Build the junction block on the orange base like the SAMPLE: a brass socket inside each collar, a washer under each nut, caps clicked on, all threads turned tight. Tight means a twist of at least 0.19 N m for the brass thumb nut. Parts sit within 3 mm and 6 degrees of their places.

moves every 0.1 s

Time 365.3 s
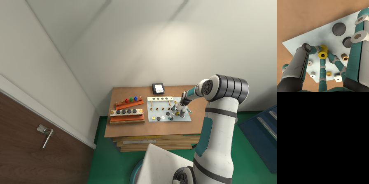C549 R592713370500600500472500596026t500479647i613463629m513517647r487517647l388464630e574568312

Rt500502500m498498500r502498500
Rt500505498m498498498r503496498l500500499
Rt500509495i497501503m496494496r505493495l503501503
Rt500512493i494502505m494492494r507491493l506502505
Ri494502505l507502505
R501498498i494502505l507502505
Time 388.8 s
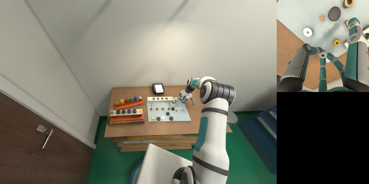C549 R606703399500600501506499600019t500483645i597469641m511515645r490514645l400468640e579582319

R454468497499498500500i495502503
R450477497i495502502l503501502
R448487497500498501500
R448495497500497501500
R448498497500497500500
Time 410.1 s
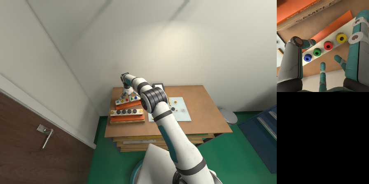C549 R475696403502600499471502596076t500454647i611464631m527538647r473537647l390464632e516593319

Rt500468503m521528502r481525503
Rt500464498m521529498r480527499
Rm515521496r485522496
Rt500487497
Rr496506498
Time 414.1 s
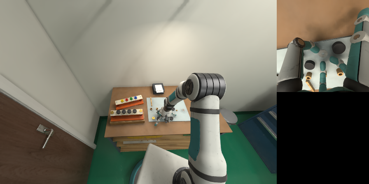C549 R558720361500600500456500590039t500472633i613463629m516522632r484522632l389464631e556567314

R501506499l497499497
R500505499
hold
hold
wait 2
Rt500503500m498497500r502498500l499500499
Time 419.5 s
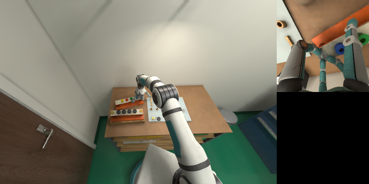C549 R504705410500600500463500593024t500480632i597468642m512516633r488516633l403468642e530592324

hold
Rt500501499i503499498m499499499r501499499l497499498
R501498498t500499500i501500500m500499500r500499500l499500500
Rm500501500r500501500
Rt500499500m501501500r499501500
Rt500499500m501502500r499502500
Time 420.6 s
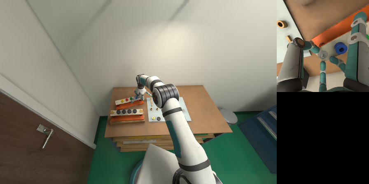C549 R504705410500600500463500593039t500472632i608465634m516522633r484523633l392465634e530592324

R500490498
R501486498
R505484497i504499496l496499496
R511485496
R521491493i504499496l496499496
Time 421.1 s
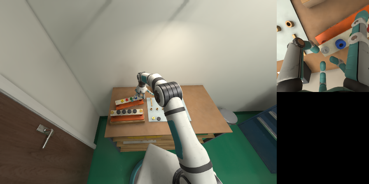C549 R507698409500600501463499593040t500472632i610465632m516523633r484523633l390465632e531587322

R532496490l498499498
R542499487500501500500
R549499485l496498496
R552498484500501500500l496499496
R553498484l497499497
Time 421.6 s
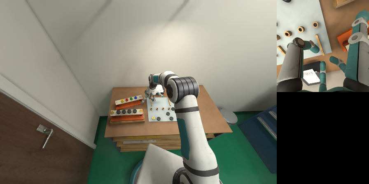C549 R532698402500600501465499594040t500472632i610464632m516523633r484523633l388464630e542576320

R553499484499502500500
R553499484l498499498
R553499484500502499500
R553499484
R552499484500502500500l500500499
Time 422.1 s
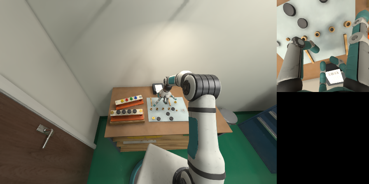C549 R561698394500600500468500595040t500472632i610464632m516523633r484523633l387463629e556570316

R552499484
R553499484500502500500l499500499
R553500484l498499498
R553505484500501499500l498499498
R552513484500501499500l497499497
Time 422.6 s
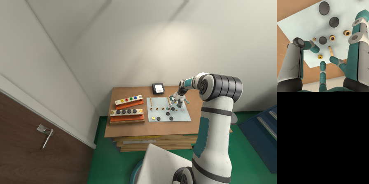C549 R590700386500600500471500596040t500472632i610464632m516523633r484523633l390464631e570568313

R550522485
R546529486500501500500
R536530488
R526527492
R514520495
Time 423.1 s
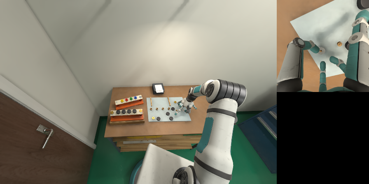C549 R609715380499600500471500596040t500472632i610464632m516523633r484523633l389464631e582577315

R506512497
R502504498
hold
R500499499
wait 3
R500499499
hold
hold
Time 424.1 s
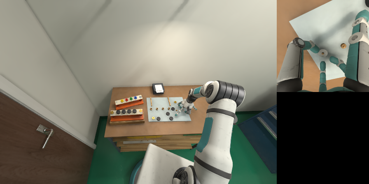C549 R610717380500600500471500596040t500472632i610464632m516523633r484523633l389464631e583580316

R500503499
R500506499
R500506499
R500504499
R500502498
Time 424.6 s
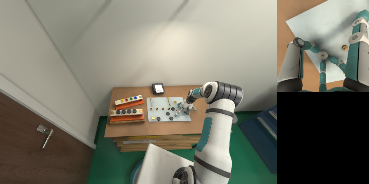C549 R610720380500600500471500596040t500472632i610464632m516523633r484523633l389464631e584582317

hold
hold
hold
Rt500504500i502499498m498497500r502497500l498500498
Rt500505500m497496500r503496500
Rt500505500m497496500r503496500
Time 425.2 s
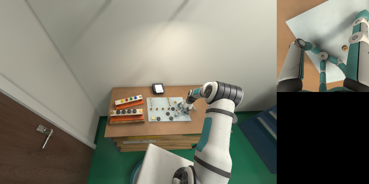C549 R610720380500600500471500596035t500475633i610464632m515521633r485521633l389464631e584582317

Rt500504500m497496500r503496500
Rt500504500m497496500r503496500
Rt500504500m497496500r503496500
Rt500504500i502499498m497496500r503496500
Rt500500499m500499500r500499500
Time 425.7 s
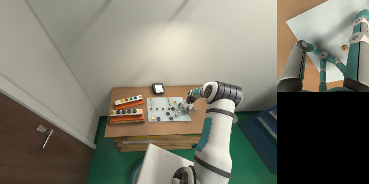C549 R610720380500600500471500596023t500480633i611464631m511516633r489516633l390465632e584582317

Rt500502498i501500499m499498498r501498498l499499498
Rt500503497i497501503m499497497l502500502
R500496499t500503498i495502505l504501503
R500489499i494502505l504501503
R496479499i495502504l504501503
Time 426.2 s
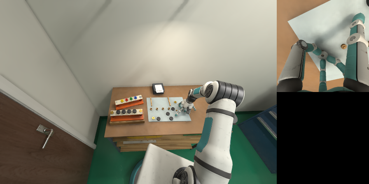C549 R610718380500600500471500596023t500480632i606466636m511516633r489516633l394466635e583580316

R489468499i497501502l506502504
R478460501l506502504
R467458502i501500499l505502504
R457458503499501500500l505502503
R450458503
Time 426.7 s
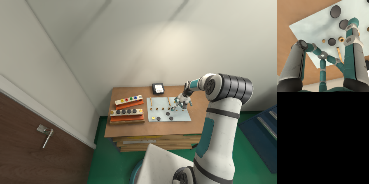C549 R593696382500600500472500596023t500480632i598468641m511516633r489516632l403468641e573566310

R446462503500500500500l501500500
R445469503l502501501
R445479503
R445490504
R445497503500501501500
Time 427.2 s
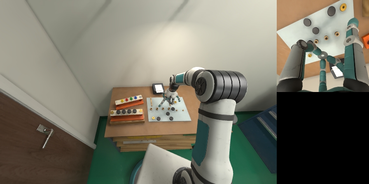C549 R565684384501600500472500596023t500480632i598469641m511516633r489516632l405469642e558557305

R446499503
R446499503
R445499503
R445498503
R446499503500501501500
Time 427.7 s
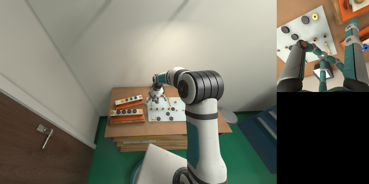C549 R532684387500600500473500596023t500480632i598469641m511516633r489516632l405470643e545558306

R446499503
R445499503
R445499503500500500500
R446499503
R446499503
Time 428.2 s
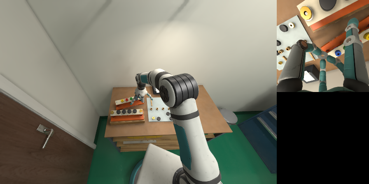C549 R504684389501600499474501597023t500480632i598469641m511516633r489516632l405470643e531564309

R446499503
R445499503501501501500
R445499503
R446500503
R446503503
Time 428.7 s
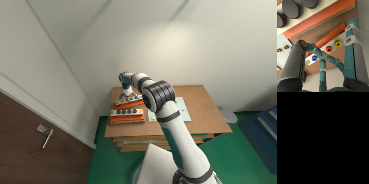C549 R471685391500600500475500597023t500480632i598469641m511516633r489516632l405470643e517575311

R447509503
R449518502
R457525502
R468528501
R480524500
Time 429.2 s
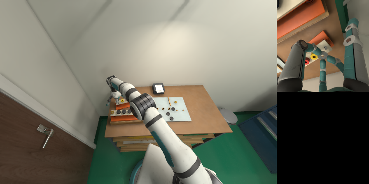C549 R448697393501600500475500597023t500480632i598469641m511516632r489516632l405470643e505598314

R490516499
R497508499
hold
R501500499
hold
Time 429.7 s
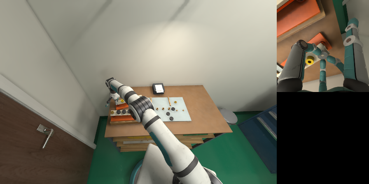C549 R446701393500600500475500597023t500480632i598469641m511516632r489516632l405470643e503604315

hold
R501499498
hold
R501500498
R502502498
R502505497
R501505498
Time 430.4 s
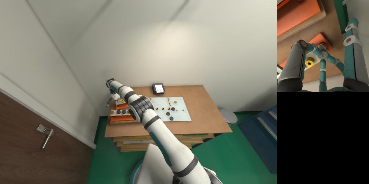C549 R446703393500600500475500597023t500480632i598469641m511516632r489516632l405470643e503605315

R501505498
R501504498
R501503498
R501503498
R501502498
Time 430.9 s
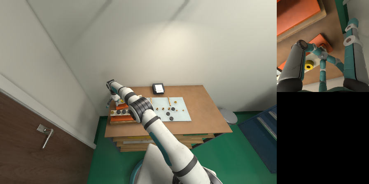C549 R446706393500600500475500597023t500480632i598469641m511516632r489516632l405470643e503607315

Rm500497499r500497499l501500501
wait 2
Rt500502499i502499499m500498499r500499499
R501499498t500501500i501500500m500500499r500500499l500500499
Rt500499500m500501500r500501500
Rm501501500r499501500
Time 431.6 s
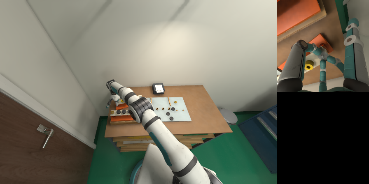C549 R446706393500600500475500597024t500480632i598469642m511516632r489516632l407470643e503607315

Rt500498500m501501500r499501500l499500500
Rt500497500i502499499m502502500r498502500l498499499
R501498499t500493500i503499498m504505500r496505500l497499499
Rt500491501i507497495m505506501r496506501l490497494
R501496499t500495501i507497495l488496491
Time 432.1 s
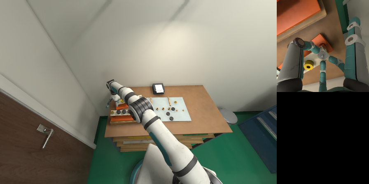C549 R446705393500600500475500597037t500472632i601467639m516521632r485521632l399467639e503607315

R500495498t500499500i510496491l489497492
R500492498m500501500r499501500l491497493
R501489498i507498494l494498495
R501484498l497499497
R501480498i506498495l498499498
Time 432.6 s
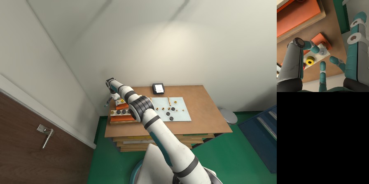C549 R446701393500600500475500597040t500472632i608465634m516523633r484523633l389464631e503604314

R501482498
R501487499i504499496
hold
hold
hold
R501498498
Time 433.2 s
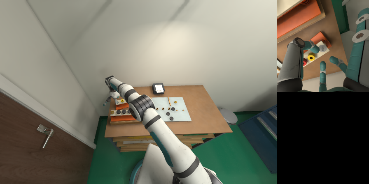C549 R446696393500600500475500597040t500472632i613464629m516523633r484523633l387463629e503601314

Rt500500501
Rt500493506i496501503m505506506r496506506l504501503
Rt500477514i488504510m516521515r484521515l512504510
Rt500458515i479507514m526536515r474536515l521507514
Rt500452508i477507514m530542507r470542507l521507512
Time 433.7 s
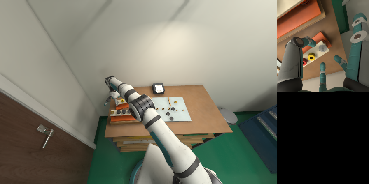C549 R446696393500600500475500597087t500449647i602467637m531542647r470542647l400468640e503601314

Rt500463500m522531499r478531499l514505506
Rt500479497l505502501
Rt500491498r495506498
hold
Rm501501500
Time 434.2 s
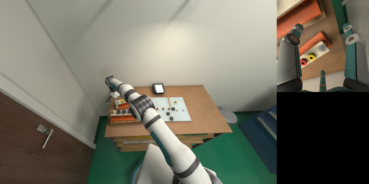C549 R446696393500600500475500597158t500410647i586472646m552572646r447573646l415472647e503601314

R501498498t500504500i498501500m499498500r502498500l501500499
R503492497t500508500i494502500m496495500r504495500l505501500
R507485496t500511500i492503500m495492500r505493500l508502500
R515473493500498500500t500510500i491503500m494492500r506492500l509503500
R524465489500496500500t500508500i490503500m494492500r506492500l510503500
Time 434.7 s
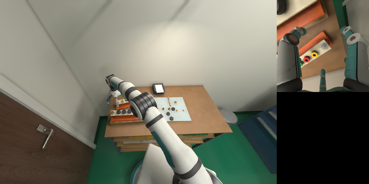C549 R449690392500600500474500597143t500422647i577475647m547565647r453565647l423475647e506593312

R534459485500495500500t500506500i490503500m494492500r506491500l510503500
R542459482500494500500t500504500i490503500m494491500r506491500l510504500
R547459481499492500500t500504500i489504500m493491500r507491500l510504500
R549461480499491499500t500506500i489504500m493491500r507491500l511504500
R549466479500490499500t500507500i489504500m493491500r507491500l511503500
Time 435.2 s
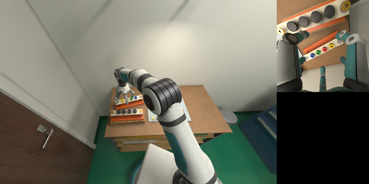C549 R472668383499600500461500592115t500430647i561480647m537552647r463552647l438480647e519564302

R549473479500488499500t500508500i489503500m493490500r507491500l511503500
R549485479499486499500t500508500i489503500m493490500r507490500l511503500
R549497480499486500500t500509500i489504500m493490500r507490500l511504500
R549509480499487500500t500509500i489504500m493491500r507490500l511504500
R549518480500487499500t500509500i489504500m493491500r507490500l511504500
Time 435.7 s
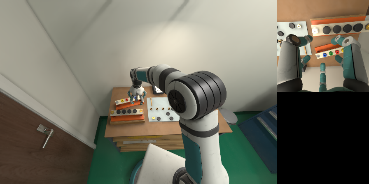C549 R498663373499600500440499580083t500444647i545485647m527538647r473538647l454485647e533549291

R549526480500488499500t500509500i488504500m493490500r507490500l511504500
R549531479500490499500t500510500i488504500m493491500r507491500l511504500
R548534480500492500500t500511500i495501500m497495500r503496500l506502500
R546534481500493500500t500511500i495501500m498496500r503496500l506502500
R539534483500494499500t500511500i497501500m499498500r501498500
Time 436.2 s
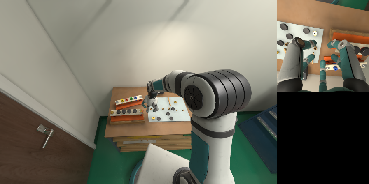C549 R524681362499600500426499567055t500460647i533489647m520527647r480527647l467490647e542547291

R530534486500496499500t500506500
R519534491500498499500t500506500
R511534495500499500500t500504499i495502498m497496498r503496498l505501498
R505533497500499500500t500502500i500500499m499500500r500499500l500500499
R502533498i501500500m500501500
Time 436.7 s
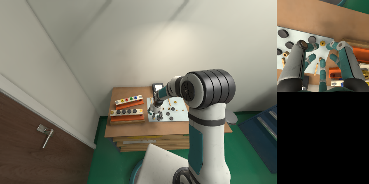C549 R534698358500600499423500564045t500468647i528491646m518524646r482524646l472491646e544554301

R500531499r499502501l498499501
R500527499m501501500
R501519498
R501511498
hold
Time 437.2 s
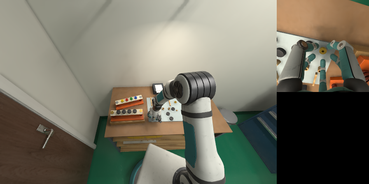C549 R534713358500600499423500564047t500468647i530490646m518526646r482525647l470490647e543562309

hold
R500499499
hold
Rt500503500i499500500m499499500r501498500l502501500
R500504499t500506500i496501500m497496500r503495500l505502500
R500509500t500509500i492502501m495493501r505493500l508503500
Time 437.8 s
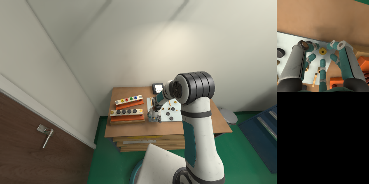C549 R534714358500600500423500564043t500471647i529491646m518525646r483524647l472491647e542562310

R501510500t500510500i490503500m494492500r506491500l510503500
R501507499t500506500i489504500m494491500r504495500
R500503498t500506499i494502499m497495499r504495499l506502499
Rt500502499i499501499m499499499r501498499l502501499
Rt500505497i495502496m497495496r505494496l507502496
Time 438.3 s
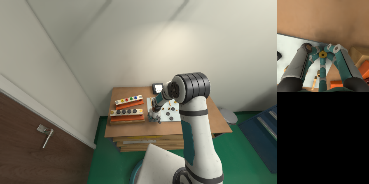C549 R534718358500600500423500564024t500481647i519494647m512516647r488516647l481494647e542565312

R501500499t500509495i489504493m493490493r508489493l512504493
Rt500511495i486504492m491488492r510487492l514504492
Rl513504493
hold
R500497499
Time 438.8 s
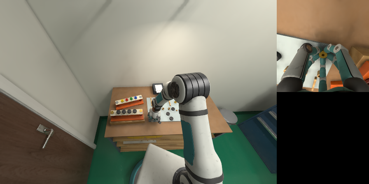C549 R534718358500600500423500564020t500482646i518495645m511515645r489515646l483494645e542565312

R500492499l512504494
R500486500501498500500
R499476502501493500500
R496467506500488500500
R493463511500480500500
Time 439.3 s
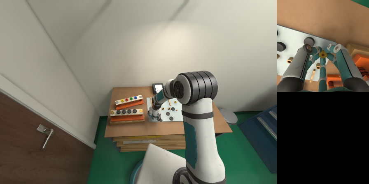C549 R533708360500600500417500556020t500482646i518495645m511515645r489515646l483494646e542559306

R491464516500473500500
R489471520500468500500
R486481524500465500500
R484490528500464500500
R483496530500464500500
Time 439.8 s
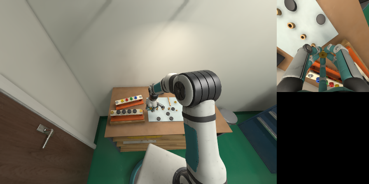C549 R526696373500600500400500498020t500482646i518495645m511515645r489515646l483494646e540558305

R482499530500464500500t500510494i487503494m491489493r510489492
R482499530500464500500
R482499530500464500500
R483499530501464501500
R483499530501464501500
